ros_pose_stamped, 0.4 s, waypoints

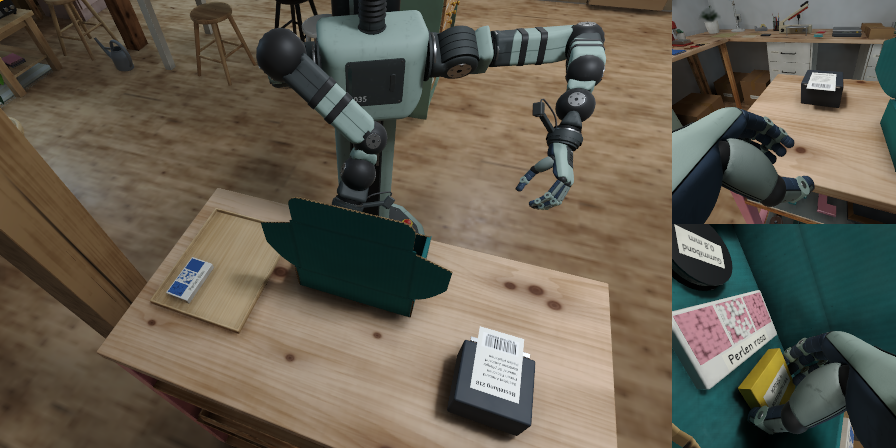R 527 -128 30, -8 -26 -96, 96 -27 -1, 50, tips 13 8 105, 18 71 105, 3 71 105, -10 67 102. L 485 278 144, 18 -69 -70, -97 -26 0, 34, tips 12 -16 105, 18 -62 105, 4 -63 105, -10 -63 102. Base. Camera 1031 -116 773, -63 -1 -78, 6 100 -5
right_pose: {position: {x: 0.5269, y: -0.1281, z: 0.0299}, orientation: {x: 0.789, y: 0.600, z: -0.109, w: 0.079}}
right_gripper: {position: 0.0502}
right_thumb: {thumb_x: 0.0132, thumb_y: 0.0083, thumb_z: 0.1048}
right_index: {index_x: 0.0179, index_y: 0.0710, index_z: 0.1054}
right_middle: {middle_x: 0.0033, middle_y: 0.0711, middle_z: 0.1055}
right_ring: {ring_x: -0.0103, ring_y: 0.0669, ring_z: 0.1024}
left_pose: {position: {x: 0.4854, y: 0.2778, z: 0.1437}, orientation: {x: 0.732, y: -0.561, z: 0.306, w: 0.236}}
left_gripper: {position: 0.0341}
left_thumb: {thumb_x: 0.0123, thumb_y: -0.0159, thumb_z: 0.1045}
left_index: {index_x: 0.0176, index_y: -0.0625, index_z: 0.1054}
left_middle: {middle_x: 0.0035, middle_y: -0.0628, middle_z: 0.1053}
left_ring: {ring_x: -0.0104, ring_y: -0.0629, ring_z: 0.1022}
base: {forward: 0.0000, left: 0.0000, turn_left: 0.000}

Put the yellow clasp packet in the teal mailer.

right_pose: {position: {x: 0.5263, y: -0.1287, z: 0.0167}, orientation: {x: 0.789, y: 0.600, z: -0.108, w: 0.079}}
right_gripper: {position: 0.0352}
right_thumb: {thumb_x: 0.0139, thumb_y: 0.0300, thumb_z: 0.1018}
right_index: {index_x: 0.0176, index_y: 0.0583, index_z: 0.1045}
right_middle: {middle_x: 0.0034, middle_y: 0.0635, middle_z: 0.1045}
right_ring: {ring_x: -0.0099, ring_y: 0.0657, ring_z: 0.1023}
left_pose: {position: {x: 0.4850, y: 0.2778, z: 0.1440}, orientation: {x: 0.732, y: -0.561, z: 0.306, w: 0.236}}
left_gripper: {position: 0.0340}
left_thumb: {thumb_x: 0.0125, thumb_y: -0.0158, thumb_z: 0.1045}
left_index: {index_x: 0.0176, index_y: -0.0629, index_z: 0.1057}
left_middle: {middle_x: 0.0035, middle_y: -0.0627, middle_z: 0.1053}
left_ring: {ring_x: -0.0104, ring_y: -0.0627, ring_z: 0.1022}
base: {forward: 0.0000, left: 0.0002, turn_left: 0.000}
